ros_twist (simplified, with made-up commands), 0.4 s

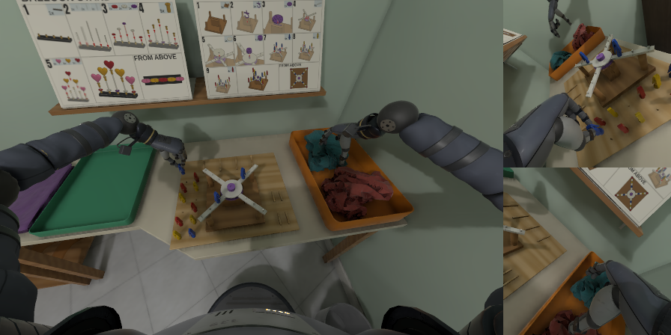R 563 -286 221, 0 1 -100, 95 32 0, 92, tips 15 -7 124, 24 101 125, 6 100 125, -10 40 66, -21 40 60. L 577 288 134, 1 0 -100, -13 99 0, 0, tips 15 -35 124, 16 -56 125, 6 -44 68, -10 -40 59, -21 -40 54. Base. Head 0 49. Camera 128 1 631, 66 0 -75, 0 -100 0

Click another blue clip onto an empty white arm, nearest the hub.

right_twist: {linear: {x: 0.000, y: 0.000, z: 0.000}, angular: {x: 0.00, y: 0.00, z: 0.00}}
right_gripper: {position: 0.092}
right_thumb: {thumb_x: 0.000, thumb_y: 0.000, thumb_z: 0.000}
right_index: {index_x: 0.000, index_y: 0.000, index_z: 0.000}
right_middle: {middle_x: 0.000, middle_y: 0.000, middle_z: 0.000}
right_ring: {ring_x: 0.000, ring_y: 0.000, ring_z: 0.000}
right_little: {little_x: 0.000, little_y: 0.000, little_z: 0.000}
left_twist: {linear: {x: -0.071, y: -0.196, z: 0.101}, angular: {x: 0.00, y: 0.01, z: -0.92}}
left_gripper: {position: 0.000}
left_thumb: {thumb_x: 0.000, thumb_y: 0.000, thumb_z: 0.000}
left_index: {index_x: 0.000, index_y: 0.000, index_z: 0.000}
left_middle: {middle_x: 0.000, middle_y: 0.000, middle_z: -0.008}
left_ring: {ring_x: 0.000, ring_y: -0.002, ring_z: -0.004}
left_little: {little_x: -0.001, little_y: -0.003, little_z: -0.005}
cmd_vel: {linear: {x: 0.000, y: 0.000}, angular: {z: 0.000}}
head: {pan: 0.00, tilt: 0.00}
